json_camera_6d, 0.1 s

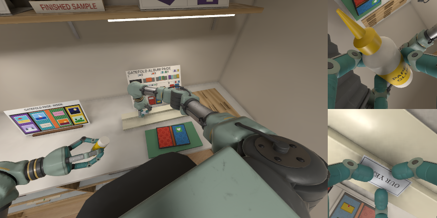R -147 30 811, 7 62 78, -94 29 -15, 29, tips 0 -21 132, 21 9 132, -21 10 133. L -253 159 431, 80 -14 58, -48 -73 48, 35, tips 0 34 146, 18 -11 144, -17 -13 144. Base. Head -29 49. Camera 686, 0 -66 -75
{"right": {"position": [-0.147, 0.030, 0.811], "rotation": [0.321, 0.728, -0.606, -0.944, 0.294, -0.147], "gripper": 0.029, "thumb": [0.000, -0.021, 0.132], "index": [0.021, 0.009, 0.132], "middle": [-0.021, 0.010, 0.133]}, "left": {"position": [-0.253, 0.159, 0.431], "rotation": [-0.356, 0.664, 0.657, -0.475, -0.735, 0.484], "gripper": 0.035, "thumb": [0.000, 0.034, 0.146], "index": [0.018, -0.011, 0.144], "middle": [-0.017, -0.013, 0.144]}, "base": [0.000, 0.000, 0.000], "head": [-0.498, 0.850]}

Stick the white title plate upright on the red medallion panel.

{"right": {"position": [-0.147, 0.019, 0.798], "rotation": [0.321, 0.728, -0.606, -0.944, 0.294, -0.147], "gripper": 0.014, "thumb": [0.000, -0.021, 0.132], "index": [0.017, 0.009, 0.131], "middle": [-0.017, 0.010, 0.131]}, "left": {"position": [-0.253, 0.159, 0.430], "rotation": [-0.358, 0.664, 0.657, -0.475, -0.735, 0.484], "gripper": 0.020, "thumb": [0.000, 0.004, 0.133], "index": [0.014, 0.005, 0.139], "middle": [-0.010, 0.008, 0.136]}, "base": [0.000, 0.000, 0.000], "head": [-0.498, 0.850]}
